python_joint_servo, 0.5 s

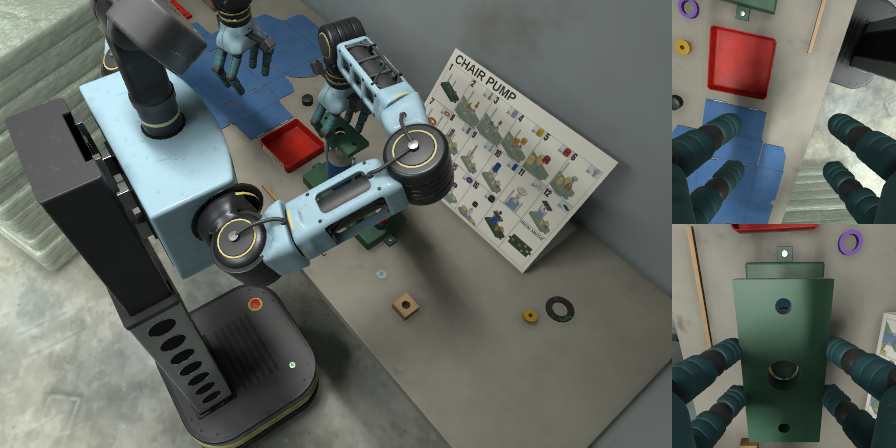R joints 110 18 -94 102 109 -88 78, 389 4 207, -1 0 -100, 100 9 -1, 50, tips 19 -33 131, 19 33 131, -19 33 131, -19 -33 131. L joints 115 62 -76 138 -54 104 -79, 271 179 281, 0 0 -100, -95 -31 0, 56, tips 19 36 131, 19 -36 131, -19 -36 131, -19 36 131. Torso joints 673. Base. Camera -36 -631 999, 30 46 -83, 84 -54 0
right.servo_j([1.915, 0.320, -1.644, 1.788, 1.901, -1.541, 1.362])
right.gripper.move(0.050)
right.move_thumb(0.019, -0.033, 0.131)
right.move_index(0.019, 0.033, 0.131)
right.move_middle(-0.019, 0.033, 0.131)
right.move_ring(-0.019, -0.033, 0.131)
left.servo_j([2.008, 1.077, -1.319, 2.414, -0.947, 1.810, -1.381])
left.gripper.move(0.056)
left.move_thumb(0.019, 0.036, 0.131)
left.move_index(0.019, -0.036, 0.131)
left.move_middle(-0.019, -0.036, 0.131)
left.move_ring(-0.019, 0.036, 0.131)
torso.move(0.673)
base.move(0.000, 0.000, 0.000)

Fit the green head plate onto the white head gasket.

right.servo_j([1.880, 0.322, -1.672, 1.808, 1.859, -1.505, 1.373])
right.gripper.move(0.035)
right.move_thumb(0.019, -0.018, 0.128)
right.move_index(0.019, 0.010, 0.125)
right.move_middle(-0.019, 0.009, 0.125)
right.move_ring(-0.019, -0.009, 0.125)
left.servo_j([2.008, 1.077, -1.319, 2.415, -0.946, 1.809, -1.380])
left.gripper.move(0.057)
left.move_thumb(0.019, 0.037, 0.131)
